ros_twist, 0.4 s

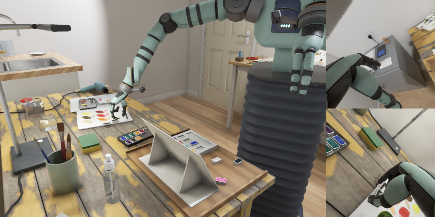R 341 -666 797, 1 0 -100, 91 -42 1, 20, tips 13 17 104, 12 62 105, 5 37 63. L 565 -3 1090, 0 0 -100, -100 0 0, 81, tips 13 10 103, 18 -89 104, 3 -89 105. Base. Camera 1067 -35 1209, -81 -44 -37, -48 88 -1

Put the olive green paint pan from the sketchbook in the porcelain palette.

right_twist: {linear: {x: -0.007, y: -0.078, z: -0.010}, angular: {x: 0.00, y: 0.00, z: 0.00}}
right_gripper: {position: 0.020}
right_thumb: {thumb_x: 0.000, thumb_y: 0.000, thumb_z: 0.000}
right_index: {index_x: 0.000, index_y: 0.000, index_z: 0.000}
right_middle: {middle_x: 0.000, middle_y: 0.000, middle_z: 0.000}
left_twist: {linear: {x: 0.001, y: 0.000, z: 0.000}, angular: {x: 0.00, y: 0.00, z: 0.00}}
left_gripper: {position: 0.081}
left_thumb: {thumb_x: 0.000, thumb_y: 0.000, thumb_z: 0.000}
left_index: {index_x: 0.000, index_y: 0.000, index_z: 0.000}
left_middle: {middle_x: 0.000, middle_y: 0.000, middle_z: 0.000}
cmd_vel: {linear: {x: 0.000, y: 0.000}, angular: {z: 0.000}}
